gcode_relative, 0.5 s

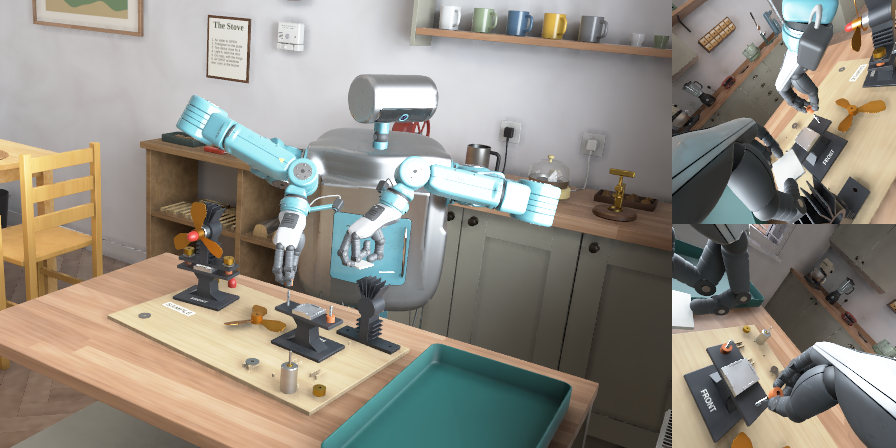R 507 -155 151, 1 1 -100, 98 -19 1, 8, tips 15 35 125, 22 60 126, 4 55 125. L 494 -5 188, -3 -1 -100, -71 70 1, 22, tips 17 -21 107, 17 -71 108, 6 -45 64. Base. Camera 1917 53 707, -95 -8 -29, -10 99 7

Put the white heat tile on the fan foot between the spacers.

T1 G91 G1 X0.2 Y1.8 Z-6.9 A-0.2 B-0.4 C-3.2 S0.0
T2 G91 G1 X37.1 Y44.6 Z6.1 A0.7 B-1.4 C12.5 S6.6
